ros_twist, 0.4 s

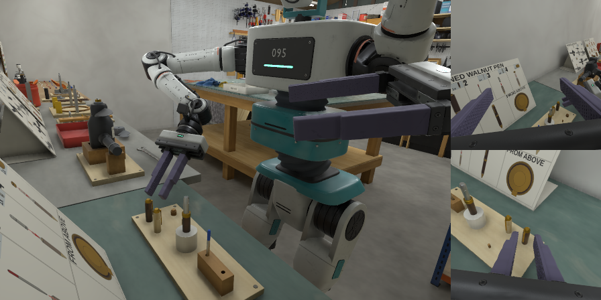R 468 -51 75, 69 38 -62, 48 -88 -1, 30. L 420 301 329, 67 -72 -18, -71 -69 14, 128. Base. Camera 702 522 385, -57 -76 -32, -80 59 4

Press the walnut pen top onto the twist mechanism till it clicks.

right_twist: {linear: {x: 0.009, y: 0.006, z: -0.009}, angular: {x: -0.02, y: -0.02, z: 0.02}}
right_gripper: {position: 0.030}
left_twist: {linear: {x: 0.000, y: 0.000, z: 0.000}, angular: {x: 0.00, y: 0.00, z: 0.00}}
left_gripper: {position: 0.128}
cmd_vel: {linear: {x: 0.000, y: 0.000}, angular: {z: 0.000}}
